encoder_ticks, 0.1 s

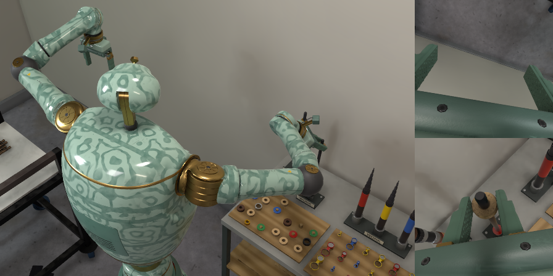R joints 75 48 -83 94 59 -104 -53, 595 -380 313, 55 -54 -64, -70 -72 0, 30. L joints 124 80 -100 103 154 -140 78, 371 460 478, 0 0 -100, 0 100 0, 110. Torso joints 431. Base. Camera -656 -718 1536, 60 40 -69, 55 -84 -1
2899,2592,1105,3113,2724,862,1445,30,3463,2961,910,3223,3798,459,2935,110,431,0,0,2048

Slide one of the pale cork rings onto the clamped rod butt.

2854,2566,1062,3055,2651,950,1456,21,3463,2959,910,3222,3798,459,2936,110,431,0,0,2048
